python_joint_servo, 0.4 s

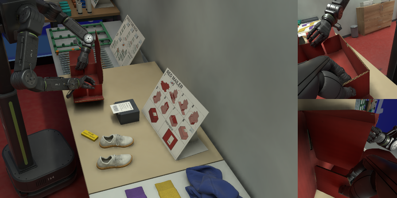R joints -42 38 -7 111 4 2 -47, 333 -282 71, 79 -29 -54, 35 94 0, 0, tips 14 32 105, 18 43 106, 4 44 105, -9 34 99, -24 40 92. L joints 58 9 -102 60 119 -66 -65, 348 -29 65, -46 18 -87, 36 93 0, 0, tips 12 -31 105, 17 -43 105, 3 -42 105, -11 -41 102, -24 -40 92. Torso joints 873. Base. Camera -369 -1810 1241, 47 64 -60, 82 -57 4
right.servo_j([-0.729, 0.671, -0.119, 1.945, 0.064, 0.028, -0.825])
right.gripper.move(0.000)
right.move_thumb(0.014, 0.032, 0.105)
right.move_index(0.018, 0.043, 0.106)
right.move_middle(0.004, 0.044, 0.105)
right.move_ring(-0.009, 0.034, 0.099)
right.move_little(-0.024, 0.040, 0.092)
left.servo_j([1.005, 0.155, -1.777, 1.046, 2.080, -1.158, -1.128])
left.gripper.move(0.000)
left.move_thumb(0.012, -0.031, 0.105)
left.move_index(0.017, -0.043, 0.105)
left.move_middle(0.003, -0.042, 0.105)
left.move_ring(-0.011, -0.041, 0.102)
left.move_little(-0.024, -0.040, 0.092)
torso.move(0.873)
base.move(0.000, 0.000, 0.000)

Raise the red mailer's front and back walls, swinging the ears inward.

right.servo_j([-0.726, 0.540, -0.084, 1.846, -0.031, 0.206, -0.932])
right.move_thumb(0.013, 0.042, 0.101)
right.move_index(0.017, 0.037, 0.104)
right.move_middle(0.003, 0.043, 0.104)
right.move_ring(-0.010, 0.039, 0.102)
right.move_little(-0.023, 0.040, 0.092)
left.servo_j([1.001, 0.151, -1.777, 1.041, 2.080, -1.155, -1.130])
left.move_thumb(0.010, -0.043, 0.101)
left.move_index(0.017, -0.042, 0.105)
left.move_middle(0.004, -0.039, 0.104)
left.move_ring(-0.010, -0.039, 0.102)
left.move_little(-0.023, -0.039, 0.091)
